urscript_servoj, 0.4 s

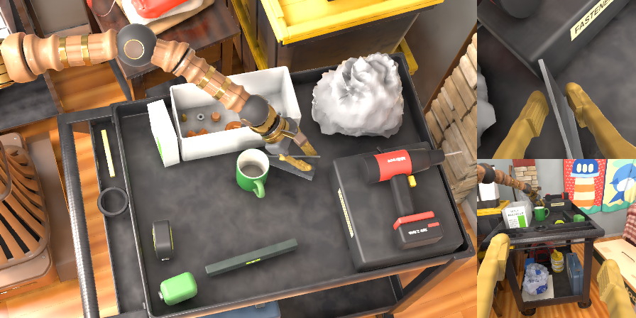R joints 139 58 17 139 64 -34 35, 337 -94 984, 19 98 -7, 92 -20 -32, 100. L joints 141 76 -2 49 -60 -22 -168, 390 881 858, 46 54 -70, 76 -65 0, 22. Torso joints 297. Camera 959 453 2438, -36 16 -92, 32 95 4
servoj([2.4178, 1.0112, 0.3028, 2.4242, 1.1098, -0.6014, 0.6124]) # right
rq_move(0) # right
servoj([2.4620, 1.3345, -0.0417, 0.8497, -1.0503, -0.3834, -2.9372]) # left
rq_move(199) # left
set_torso([0.297])

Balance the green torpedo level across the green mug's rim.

servoj([2.4176, 1.0112, 0.3022, 2.4234, 1.1089, -0.6025, 0.6133]) # right
servoj([2.7442, 1.0258, -0.5676, 1.1993, -1.1257, -0.2659, -2.4390]) # left
rq_move(127) # left
